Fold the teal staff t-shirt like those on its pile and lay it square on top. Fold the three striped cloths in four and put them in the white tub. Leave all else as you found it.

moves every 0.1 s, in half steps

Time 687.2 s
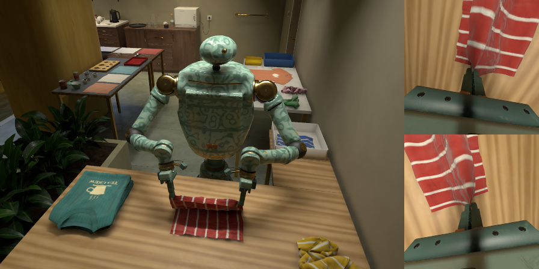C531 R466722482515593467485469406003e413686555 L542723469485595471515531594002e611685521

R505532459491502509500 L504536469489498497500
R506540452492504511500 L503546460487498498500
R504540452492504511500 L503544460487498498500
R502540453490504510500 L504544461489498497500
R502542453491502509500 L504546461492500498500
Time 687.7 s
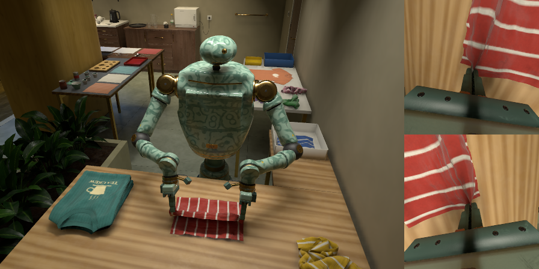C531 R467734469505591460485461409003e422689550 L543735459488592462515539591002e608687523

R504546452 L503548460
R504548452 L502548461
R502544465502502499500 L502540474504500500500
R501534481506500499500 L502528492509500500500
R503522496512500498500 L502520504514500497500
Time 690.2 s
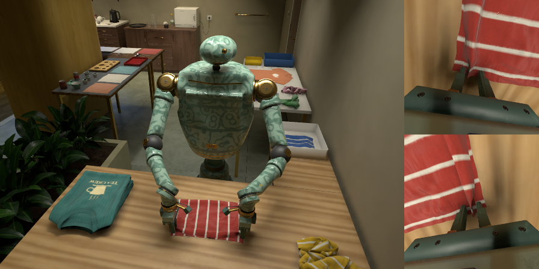C531 R468751461507600498484499401030e441682529 L543751453496600499516501599037e590684510

R498502492 L499500489
R499502494498500501506 L499500489500500500509
R498502492 L500500491
R499502494 L498500492500500500497
R500502496
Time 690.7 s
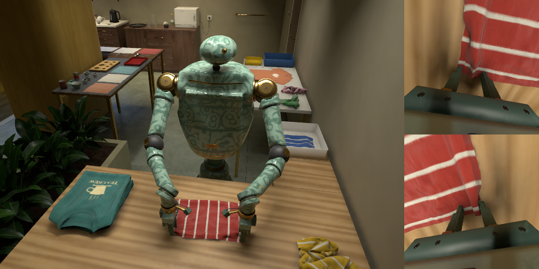C531 R468751459506600498484499401036e442681528 L543751451496600500516501599044e588683508

hold
hold
hold
hold
L500502500498500501503
hold
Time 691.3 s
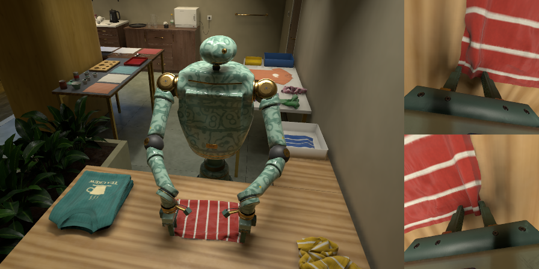C531 R468751459506600498484499401036e443680527 L543751451496600499516502599047e588683508

L500500500500500500500
hold
R499502498
hold
hold
R500478500 L500478500
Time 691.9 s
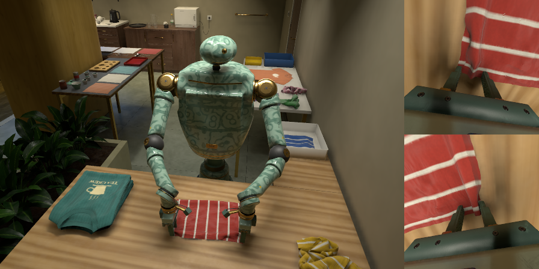C531 R468751459506600498484499401036e443680527 L543750451496600499516501599047e588683508

R500454500500500500504 L500456500
R500442500 L500444500
R500446500 L501448502
R498466501 L500468500
hold
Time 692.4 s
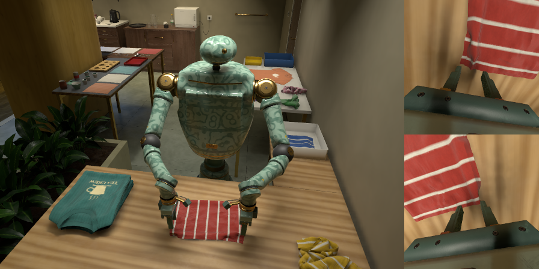C531 R467739459506600497484498401040e439679528 L543739451496600499516502599047e592681507

L500498500
hold
R503498501499498498503 L500498504500498500503
R512496501498486501500 L496498518500486500500
R520496503496474502507 L491496534500474500503
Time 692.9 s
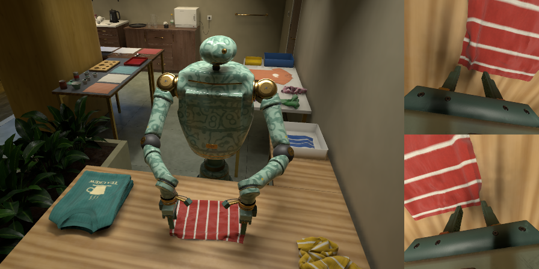C531 R469739459506600497491498400047e439679528 L542739453496600499509502600052e592681508

R526496502496468502500 L488494541500468500500
R524498503497466504503 L486494542500466500503
R523498501497466504500 L483494541502466499500
R525498500499468503503 L483496541502468499503
R525498500499468503500 L482498539500468500500
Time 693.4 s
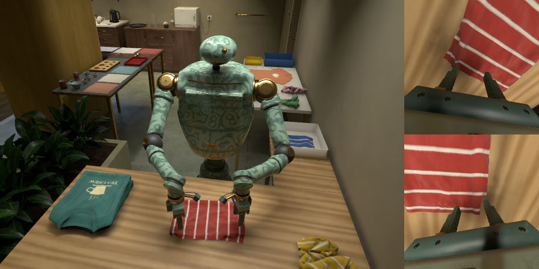C531 R476739459505600497522496402053e442679526 L538738464497600498478501598058e595685512

R525498500496466502504 L482498539500466500503
R526498502496466502500 L481498537500466500500
R526498502497466504503 L480498538501466502503
R525500500499468503500 L479498536501468502500
R525502500499468503504 L478500535500466500500e486516516
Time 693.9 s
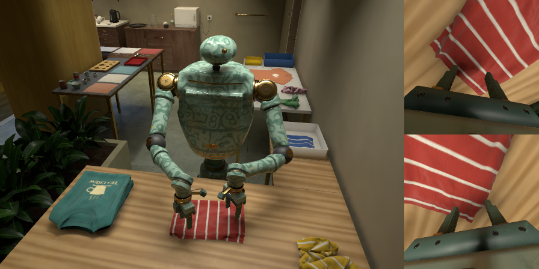C531 R482739459504600497551495414064e446678524 L533737474497600497449501586064e595688516

R527500499497468504500 L477502533500466500500
R527500499497468504503 L475502534500468500505
R527502499499466503500 L475502534500468500500
R527502499499466503503 L474502532500466500503
R527502499499468503500 L473504530501466502500
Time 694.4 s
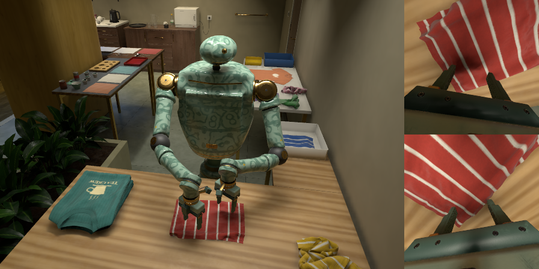C531 R490739459502600496575496434070e451676522 L526738482498600496425501566072e590692520

R527502499499468503504 L470504529501468502503
R527502499497466504500 L470504529500468500500
R529502498496468502503 L470506529500468500503
R529504498499468503500 L469506528500466500500
R529504498499466503503 L468506526498466501503
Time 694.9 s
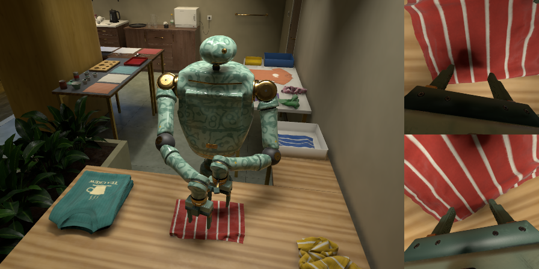C531 R497740458501600495592498461080e457674521 L518739490499600496408501539081e584695524

R529506498499466503500 L468508526498466501500
R529506498499468503504 L467510527500468500503
R530504497499468503500 L464508526501468502500
R528506497499470503500 L467508522499470503500
R517504498499482503500 L480506513498480501500
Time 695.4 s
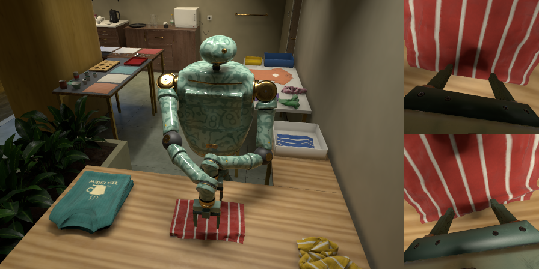C531 R505742457500600495599500489084e466671519 L509742496500600495401500511084e575698529

R506500499498494501500
hold
R498500501500500500500
hold
R501502502 L500502500
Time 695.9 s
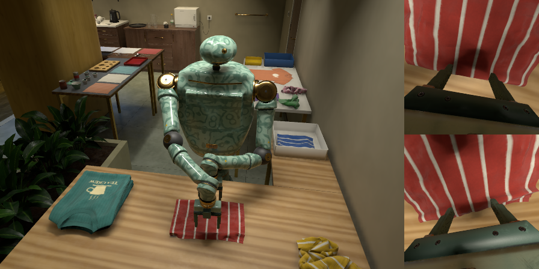C531 R505742457499600495600500490084e467671519 L509742496500600495400500510084e574699529

R499516498 L496516497
R496530497 L494530492
R497534499 L494532494
R500530500 L499526498
R501524502 L501522502
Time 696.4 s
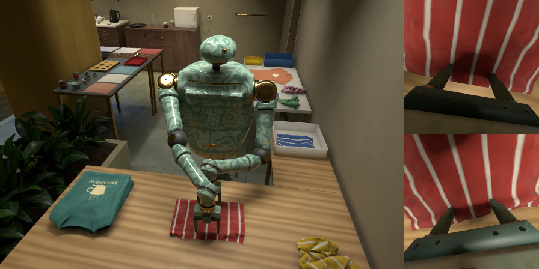C531 R504750457499600495599500490084e472670519 L508749495500600495400500510084e574698529

R500516500 L501516502
R500508500 L500508500
L500502500
hold
hold
L500502500
hold
L500504500
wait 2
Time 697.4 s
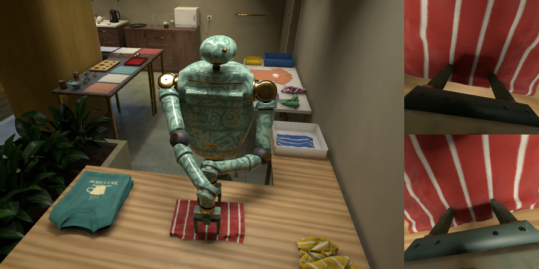C531 R504752457499600495599500490084e474669519 L508751495499600495400500510084e574699529

R500502500500500500490 L500504500500500500490
L500504500500500500490
hold
hold
R498500501500500500490 L501504502500500500490
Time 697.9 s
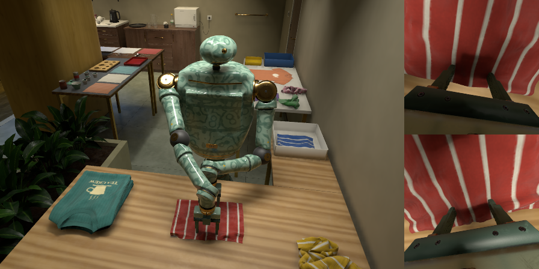C531 R504752457500600495599500490065e474669519 L508751495499600495400500510065e574698529

R498500501500500500490 L501504502500500500490
hold
R500500500500500500503
R500500500500500500493 L501504502500500500492
hold
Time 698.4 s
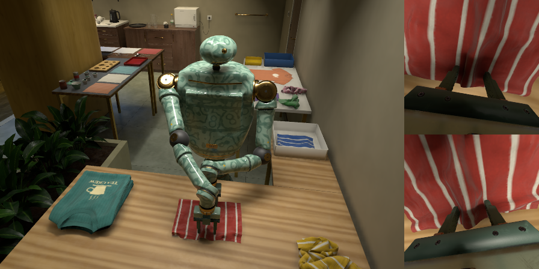C531 R504752457500600495599500490057e474669519 L508751495499600495401500510057e574699529

hold
hold
R500502500500500500490 L500504500500500500491
R500502500500500500490
hold
hold
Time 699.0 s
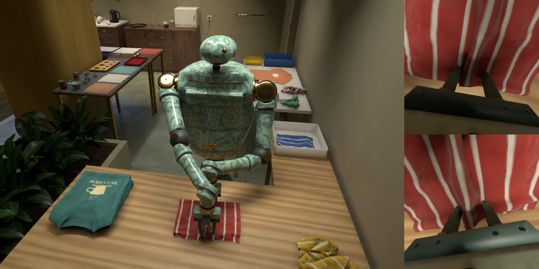C531 R504752457500600495599500490048e474669519 L508751495499600495401500510048e574698529

R500500500500500500492 L501504502500500500492
hold
hold
hold
R500502500500500500491 L503504501500500500490
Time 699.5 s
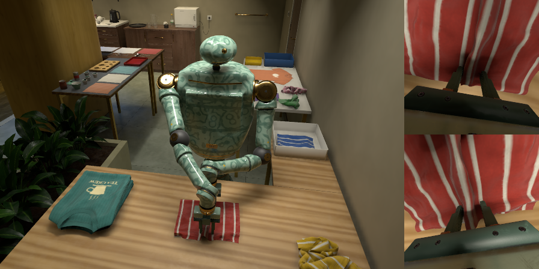C531 R504752457500600495599500490031e474669519 L508751495499600495401500510031e574699529

L503504501500500500490
L500504500
hold
R500500500500500500492 L501504502500500500492
hold
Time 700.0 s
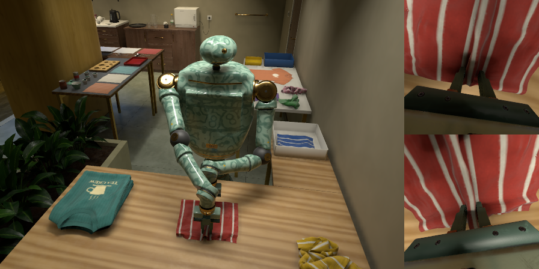C531 R504752457500600495599500490023e475669519 L508751495499600495401499510023e574699529

hold
hold
R500500500500500500490 L500504500500498500490
R500500500500500500490 L500504500500498500490
hold
hold
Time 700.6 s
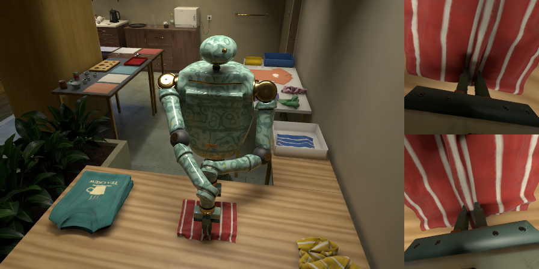C531 R504751457500600495599500490014e475669519 L508751495499600495400500510014e574699529

R500502500500500500493 L500504500500500500493
R500502500500500500493 L500504500500500500493
R500500500500500500494 L500504500500500500494
R500500500500500500494 L501504502500500500495
R498502501500500500494 L501504502500500500495
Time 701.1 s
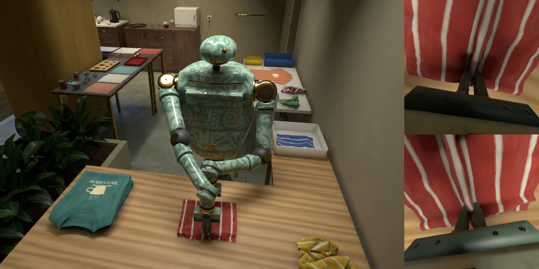C531 R504751457500600495599500490012e475669519 L508751495499600495400500510010e574699529

L501504502500500500495
hold
L501504502500500500495
L501504502500500500495
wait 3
L501504502502500499490
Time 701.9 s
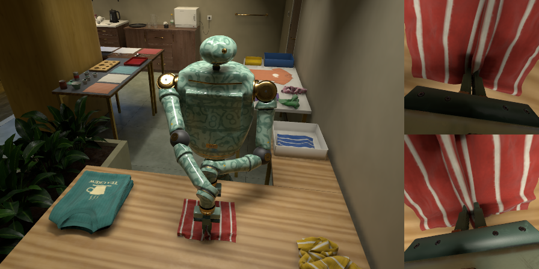C531 R504752457500600495599500490012e475669519 L508751495499600495400499510004e574699529

hold
hold
R500474500500498500500 L501476502
R500446500 L501448502500498500500
R498432501 L498432501
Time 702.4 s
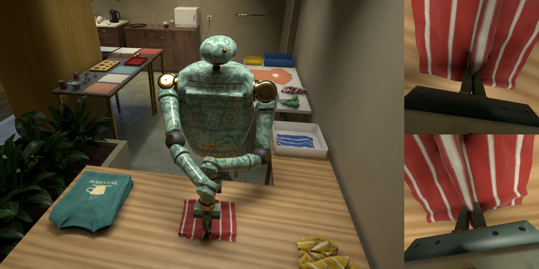C531 R504744457500600495600500491012e469671519 L508744495499600495400499509004e574699529

R499430503500500500500 L498432501
R501430502 L500434500
R500432500 L500434500e494488476
R497432499500502500500 L500432500499502498500e508472448
R496432500500504500500e479482486 L503434501499506498500e523456424
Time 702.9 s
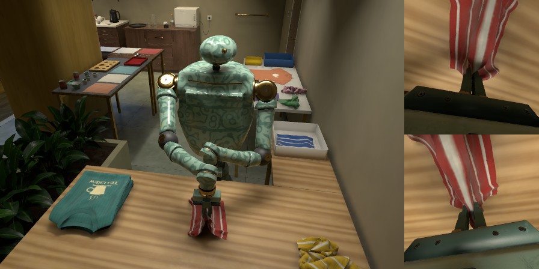C531 R504726457500600494599500490012e461670518 L508725495499600494401500510004e572696523

R495432503501508502500 L505434502502508499500e528440412
R493430504503510501500 L507432501503510501500e529428410
R493430504502512499500 L507432501503510501500e527418415
R493436504500512500500 L508438502502510499500e522420427
R496460505 L506460503502508499500e511448458
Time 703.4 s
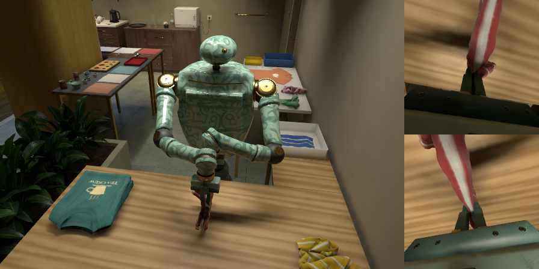C531 R503709457499600494598500481012e457665515 L510708495499600494402500519004e579677502

Le504482486
R500498500
hold
hold
hold
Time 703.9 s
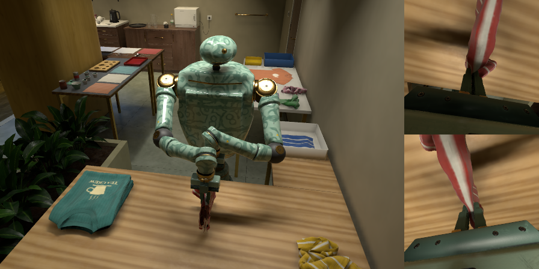C531 R502708457499600495598500481012e456664514 L510708496499600495402500519004e580675500

hold
hold
hold
hold
hold
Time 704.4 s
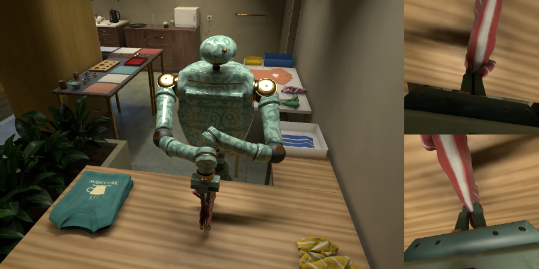C531 R502708458499600495598500481012e456664514 L510708496499600495402500519004e580675500

hold
hold
hold
hold
hold
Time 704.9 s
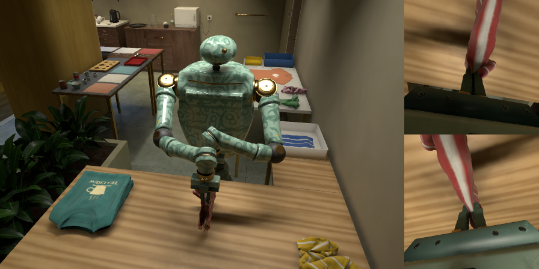C531 R502708458499600495598500481012e456664514 L510708496499600495402500519004e580675500

hold
hold
hold
hold
hold
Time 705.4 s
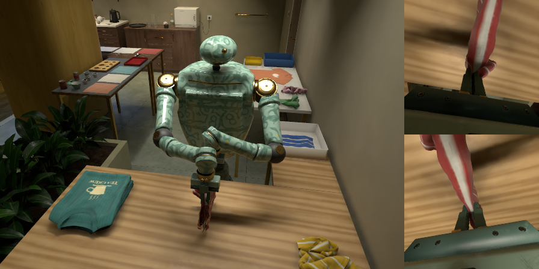C531 R502708458499600495598500481012e456664514 L510708496499600495402500519004e580675500

hold
hold
hold
hold
hold
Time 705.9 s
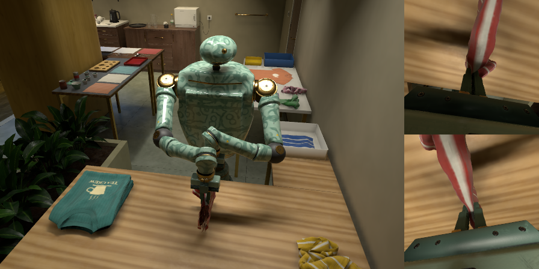C531 R502708458499600495598500481012e456664514 L510708496499600495402500519004e580675500

hold
hold
hold
hold
hold
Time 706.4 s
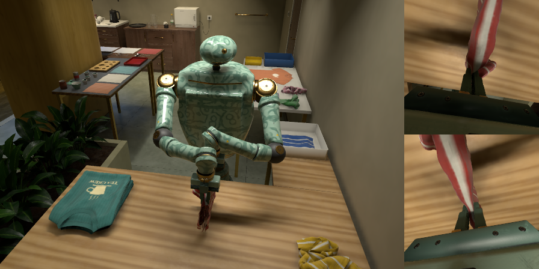C531 R502708458499600495598500481012e456664514 L510708496499600495402500519004e580675500

hold
hold
hold
hold
hold
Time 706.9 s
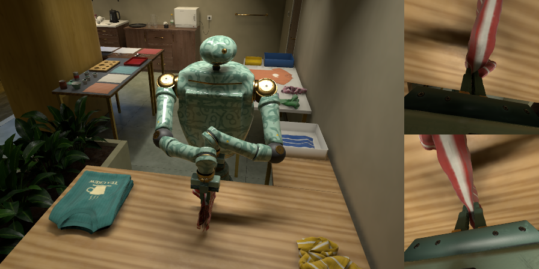C531 R502708458499600495598500481012e456664514 L510708496499600495402500519004e580675500

hold
hold
hold
hold
hold
hold
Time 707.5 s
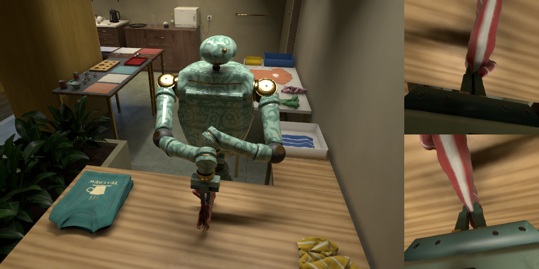C531 R502708458499600495598500481012e456664514 L510708496499600495402500519004e580675500

hold
hold
hold
R491486505500514500500 L506486499500514500500e510482488
R481474508499528498500 L515474499499526498500e518468479
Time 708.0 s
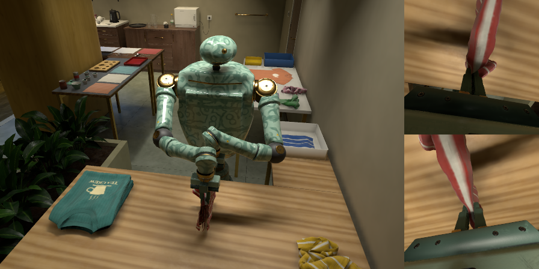C531 R502707458499600495597500477012e456664514 L511707495499600495403500523004e581673499

R478470510499532498500 L519470497499532498500e519468481
R477472512501530497500 L518472495501532497500e519468481
R477474512501530497500 L518474495501532497500e519466481
R480474513499532498500 L518474495499532498500
R481476515499532498500 L517476493499532498500
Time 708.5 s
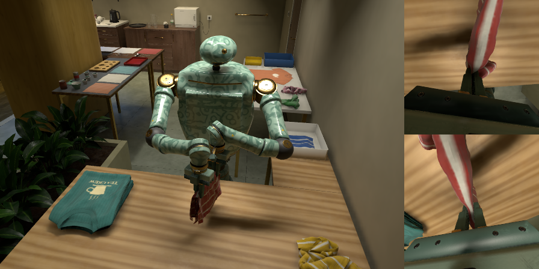C531 R496700461499600494586498449012e447663514 L515700494499600494414502551004e586665494

R482476517499532498500 L516476492498532496500
R482480517501532497500 L513480491498532496500
R482480517498530496500 L512480489498532496500e513476491
R481480519498530496500 L512480489498532496500
R484482520498532496500 L511482487496530497500
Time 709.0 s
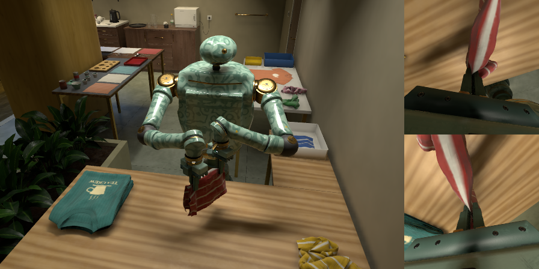C531 R491694465500600492567494426005e438659515 L519694491500600493433505574004e589660492

R484484520498532496500 L510484488496530497500e509486495
R484484520496532497500 L509484486496532497500e510480493
R484486520496530497500 L508484485496532497500
R486486521496530497500 L508486485496532497500
R489486522497530499500 L506486486495530498500
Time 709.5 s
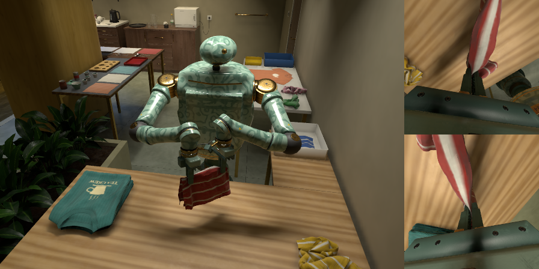C531 R487690470499599489543490410004e430656516 L521690487499599490457509590004e591657491

R490488524497532499500 L505488484495532498500e508490498
R490488524496532497500 L505490484496532497500
R490488524496532497500 L502490483496532497500
R492490523497532499500 L500490484496530500500
R494490523497532499500e488484502 L500490482496532500500
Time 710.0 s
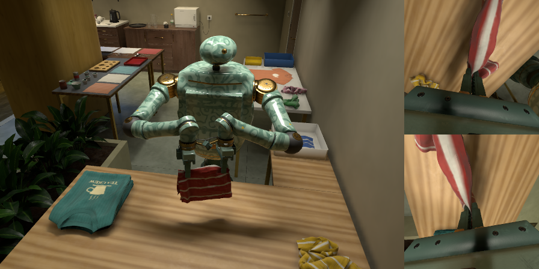C531 R484688476497599486514486402004e424650517 L522687482497599486485513598004e593656491

R497492524497530499500 L500492482496532500500e505500502
R497492524497530499500 L497492481496530500500
R497494524497532499500 L497494481496530500500
R498494522496530500500 L496494484496530500500
R499496514498518501500 L497496490496518500500
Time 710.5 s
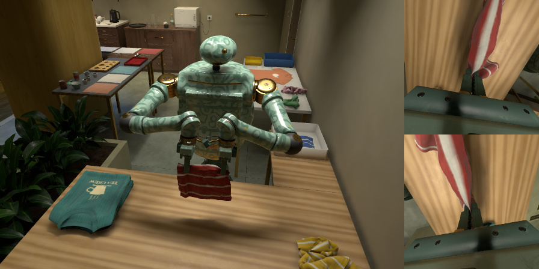C531 R483686483493598483485482403004e421645516 L521686477492599485514516598004e593658492

hold
L500500500500502500500
hold
hold
hold
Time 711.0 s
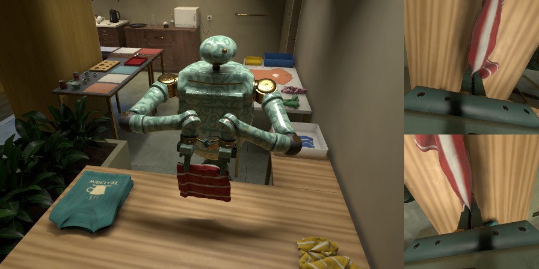C531 R483686483492598484483483403004e421644516 L521685477492598484517517597004e592659492

hold
hold
hold
hold
B499500502
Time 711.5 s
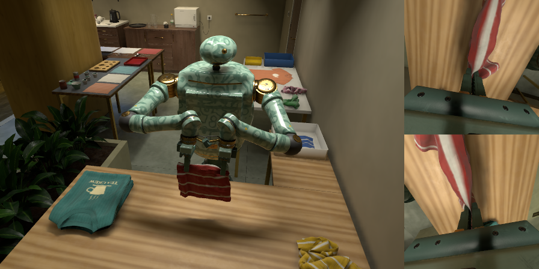C531 R483686483492598484483483403004e421644516 L521685477492598484517517597004e592659492

B497501508
B494502519
B490503531
B486504542
B483505551
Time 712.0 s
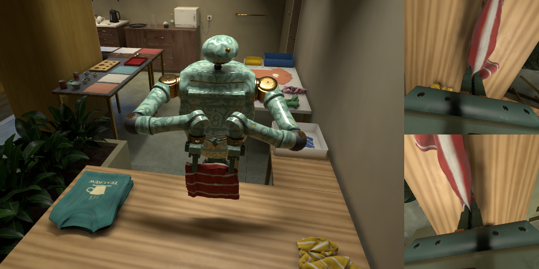C531 R494686484493598483492483402004e429644512 L532686481493598484508517598004e602659503

B480506560
B477506567
B476506572
B475506576
B473507579
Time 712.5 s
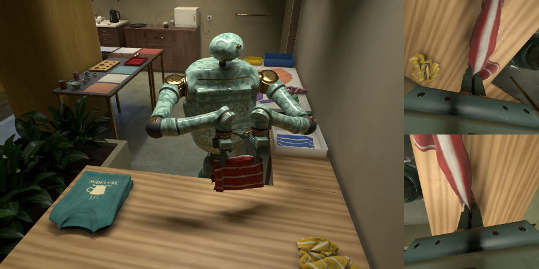C531 R525686493498598482517483403004e455644503 L563686500498598482483517597004e624659539

B474507578
B474507578
B475506573
B477506569
B479505562
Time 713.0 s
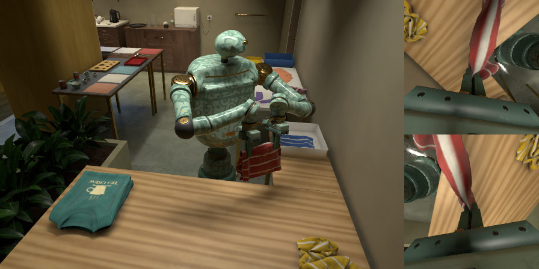C531 R555686512503598482543483412004e485644502 L589685529503598482457517589004e638659584

B482505554
B485505545
B489504534
B492502524
B496501512
